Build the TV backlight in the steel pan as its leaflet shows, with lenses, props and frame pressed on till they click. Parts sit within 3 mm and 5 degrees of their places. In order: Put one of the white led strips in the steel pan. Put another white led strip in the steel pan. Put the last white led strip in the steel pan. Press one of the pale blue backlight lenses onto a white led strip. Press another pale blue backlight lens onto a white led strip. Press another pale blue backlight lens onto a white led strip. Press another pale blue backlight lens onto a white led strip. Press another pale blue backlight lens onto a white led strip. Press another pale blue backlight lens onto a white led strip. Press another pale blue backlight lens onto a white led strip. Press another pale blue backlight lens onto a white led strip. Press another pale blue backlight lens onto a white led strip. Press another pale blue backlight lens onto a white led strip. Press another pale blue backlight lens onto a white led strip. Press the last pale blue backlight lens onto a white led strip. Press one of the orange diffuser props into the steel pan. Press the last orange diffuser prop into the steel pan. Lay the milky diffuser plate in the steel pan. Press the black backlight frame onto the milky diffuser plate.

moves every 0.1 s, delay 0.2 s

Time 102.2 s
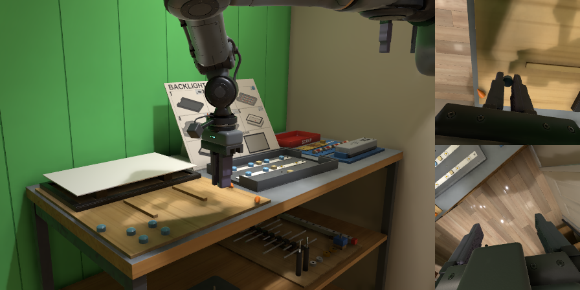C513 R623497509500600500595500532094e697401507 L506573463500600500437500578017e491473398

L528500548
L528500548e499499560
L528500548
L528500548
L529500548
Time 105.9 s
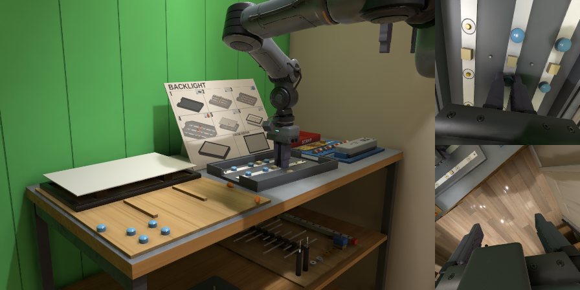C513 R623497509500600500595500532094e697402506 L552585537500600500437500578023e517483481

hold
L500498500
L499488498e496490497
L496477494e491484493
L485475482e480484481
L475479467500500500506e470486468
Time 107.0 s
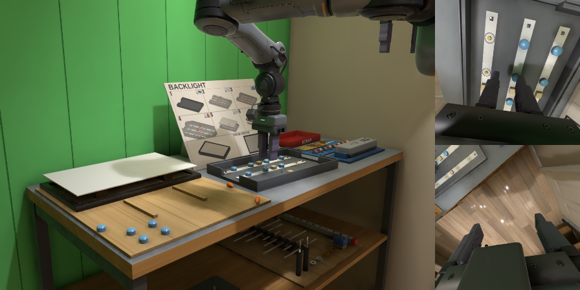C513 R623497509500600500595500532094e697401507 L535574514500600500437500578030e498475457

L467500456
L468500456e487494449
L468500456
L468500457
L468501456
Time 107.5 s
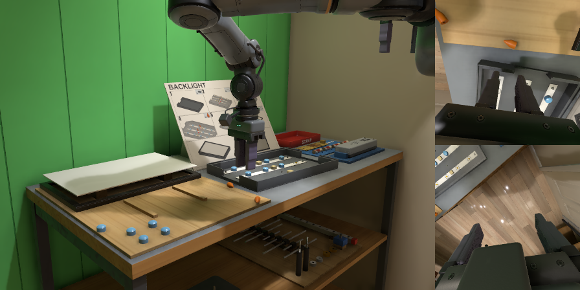C513 R623497509500600500595500532094e697401507 L516573490500600501437500578030e489473429

L468501456
L468500456
L467500456
L467500456
L468500456
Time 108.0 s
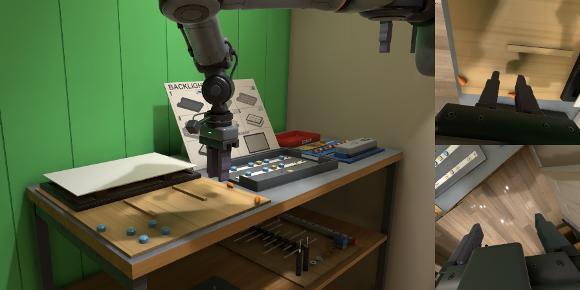C513 R623497509500600500595500532094e697401507 L498573466500600500437500578030e491473399

L468500456
L467500456e517501464
L467501457e517502467
L468502457
L469503458
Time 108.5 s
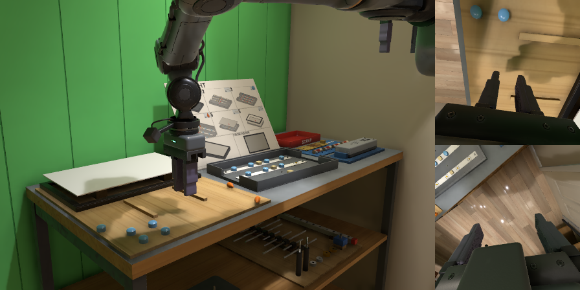C513 R623497509500600500595500532094e697401507 L479574441500600501437500578030e499473378

L476507467
L484510479
L492507490
hold
L500500500
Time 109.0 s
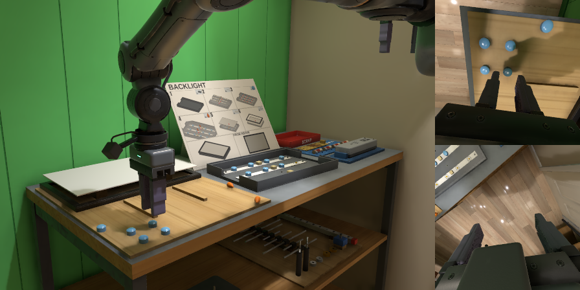C513 R623497509500600500595500532094e697401507 L468577426501600500437500578030e503472372

hold
L500501500
L500507501
L501513501
L501516500e497504505
L500515500e497505505
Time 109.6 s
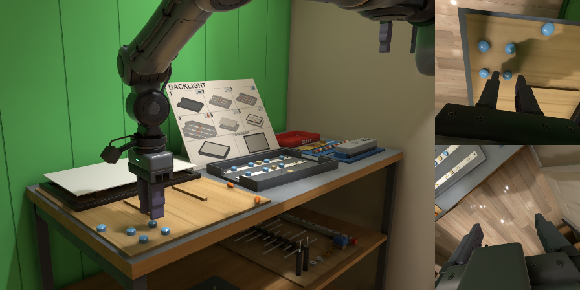C513 R623497509500600500595500532094e697401507 L468580426500600500437500578030e502472373

L500509500
hold
hold
L500500500500500500470
hold
hold
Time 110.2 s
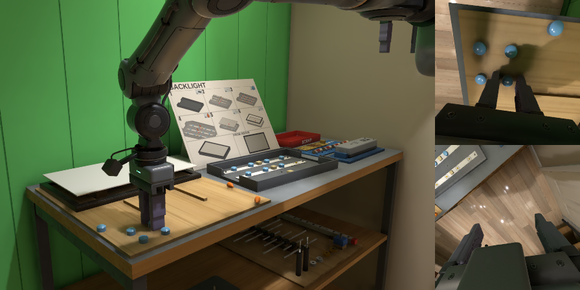C513 R623497509500600500595500532094e697401507 L468584426500600500437500578030e501474375

hold
hold
hold
L500498500
L502489501
L505479505
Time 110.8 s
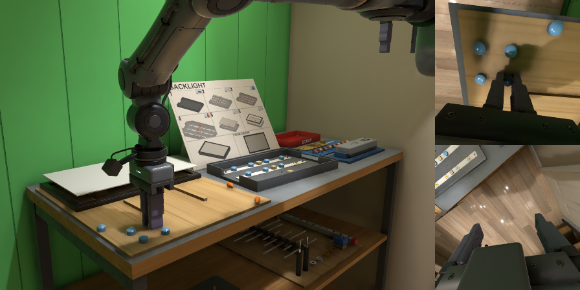C513 R623497509500600500595500532094e697401507 L468584426500600500437500578017e501474374

L514476519
L524480532
L530489539
L532496541
L532499542
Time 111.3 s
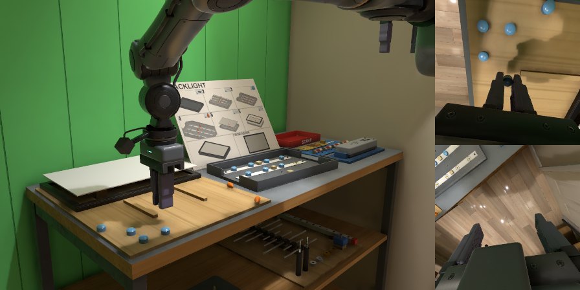C513 R623497509500600500595500532094e697401507 L476574436500600500437500578017e500473376

L533500542
L533500541
L532500541
L532500542
L533500542
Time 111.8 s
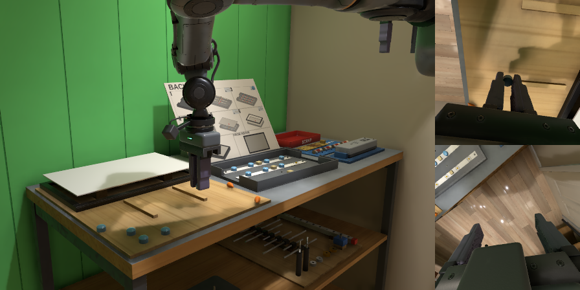C513 R623497509500600500595500532094e697401507 L494574459500600500437500578017e492473395

L533500541e491499549
L532500541e495497552
L531499542
L533500541
L533500542
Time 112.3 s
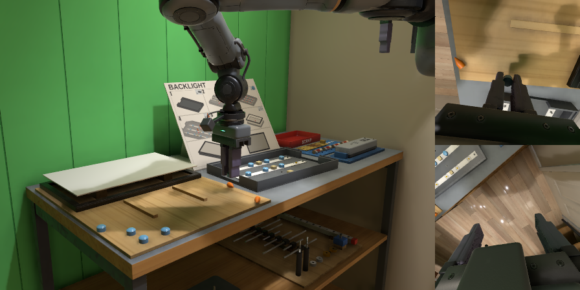C513 R623497509500600500595500532094e697401507 L513574482500600500437500578017e489473423

L532500542
L532500542
L533500541e517500550
L533500541e520499548
L532499542e523501546
